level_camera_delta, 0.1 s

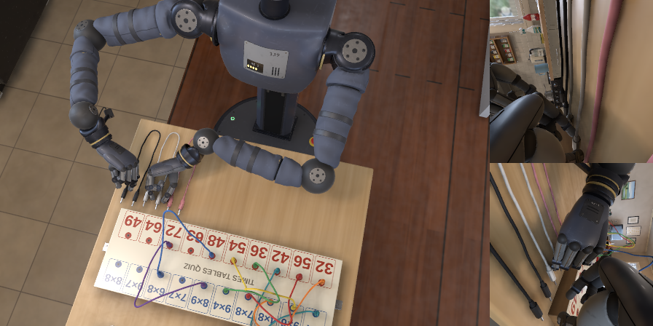R -351 1233 427, -11 74 -66, 97 -5 -23, 9, tips 15 30 124, 15 64 126, 7 44 74, -10 40 66, -21 39 59. L -264 1281 408, -22 57 -79, 97 5 -24, 8, tips 13 -30 124, 15 -63 125, 6 -44 74, -10 -40 66, -22 -39 60. Base. Camera 1291, -1 93 37, 100 1 0

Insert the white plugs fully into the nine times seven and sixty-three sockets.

R500500500500500500501t500500500i500500500m500500500r500501500l500500500 L500502499500500500501t503500500i500500500m500500500r500501500l500499500 B500500500
